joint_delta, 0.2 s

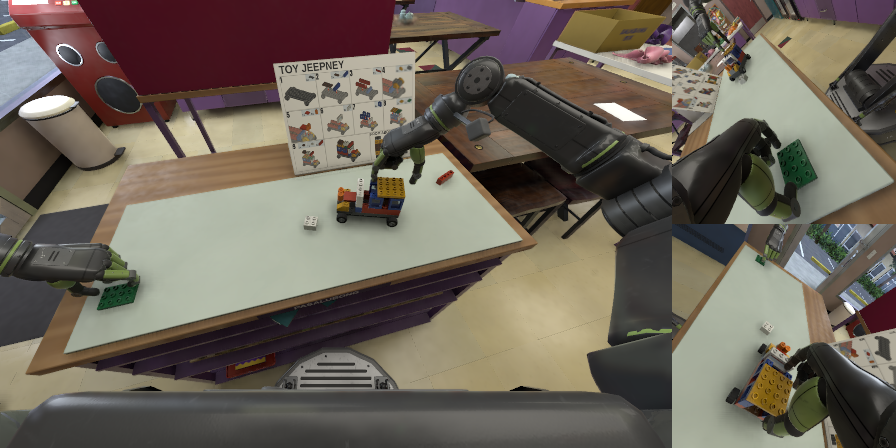R joints 87 43 -76 87 111 -75 -41, 500 -134 131, -1 -1 -100, 10 100 -1, 49, tips 15 3 124, 15 91 125, 6 43 74, -10 40 66, -21 39 60. L joints 91 106 -100 103 125 -75 -86, 276 458 24, 0 0 -100, -26 97 -1, 34, tips 15 -13 110, 15 -81 111, 6 -44 74, -10 -41 66, -21 -39 59. Torso joints 274. Base. Head 0 52. Camera 96 1 476, 62 0 -79, 0 -100 0

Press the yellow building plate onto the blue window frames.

R498498499500497503501498t500501499i500496496m500500500r500500499l500500500 L500500500499500500499500t500500500i500499500m500500499r500500500l500500500 B500500500
